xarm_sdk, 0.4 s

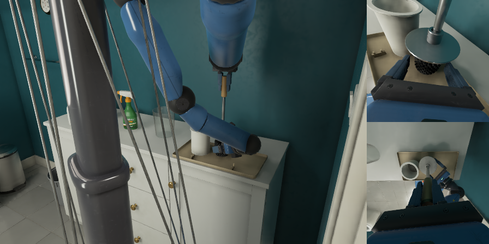R 488 270 320, 0 0 -100, 63 -78 0, 23. L 483 247 48, 17 86 -48, 98 -19 0, 88. Base. Camera -231 -589 604, 48 80 -37, 85 -52 -2
right.set_servo_cartesian([487.6, 270.5, 319.8, 180.0, 0.0, 38.8])
right.set_gripper_position(210)
left.set_servo_cartesian([482.9, 246.8, 48.3, 179.9, -61.6, 79.0])
left.set_gripper_position(795)
base.move(0.0, 0.0, 0.0)

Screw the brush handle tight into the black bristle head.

right.set_servo_cartesian([487.5, 269.1, 310.3, 179.9, -0.1, 38.8])
right.set_gripper_position(0)
left.set_servo_cartesian([487.6, 269.1, 36.6, 179.8, -61.5, 79.0])
base.move(0.0, 0.1, 0.0)
